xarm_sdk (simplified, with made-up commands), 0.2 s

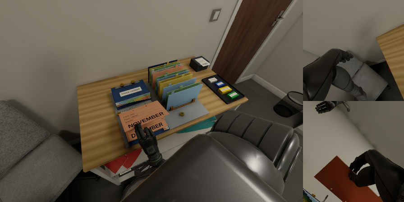R 312 -173 133, 96 -27 7, -1 20 98, 0, tips 16 41 123, 23 55 125, 6 53 124, -11 43 56, -22 42 51. L 524 174 441, 0 0 -100, -100 0 0, 96, tips 15 12 123, 21 -106 124, 4 -106 125, -13 -107 122, -28 -104 102. Base. Head -38 50. Camera 52 -47 663, 50 -40 -77, -62 -79 0
right.set_servo_cartesian([312.1, -172.8, 132.7, 85.9, 11.0, 73.4])
right.set_gripper_position(0)
right.move_thumb(15.8, 41.2, 122.7)
right.move_index(23.4, 55.3, 125.0)
right.move_middle(6.4, 52.8, 124.0)
right.move_ring(-10.5, 43.2, 55.6)
right.move_little(-22.1, 41.9, 50.9)
left.set_servo_cartesian([523.6, 173.8, 441.2, -180.0, 0.0, -90.0])
left.set_gripper_position(850)
left.move_thumb(15.1, 12.0, 123.1)
left.move_index(21.1, -105.7, 124.2)
left.move_middle(4.0, -106.2, 125.3)
left.move_ring(-12.5, -106.9, 121.5)
left.move_little(-28.1, -104.4, 102.2)
base.move(0.0, 0.0, 0.0)
head.move(-38.1, 50.0)

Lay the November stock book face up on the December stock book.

right.set_servo_cartesian([312.2, -172.7, 133.0, 85.8, 11.0, 73.3])
right.move_thumb(14.8, 52.4, 118.6)
right.move_index(21.1, 43.7, 120.1)
right.move_middle(5.5, 44.3, 119.1)
right.move_ring(-10.8, 43.6, 55.4)
right.move_little(-21.4, 41.0, 51.6)
left.set_servo_cartesian([523.5, 173.9, 441.3, -180.0, 0.0, -90.0])
base.move(0.0, -0.2, 0.0)
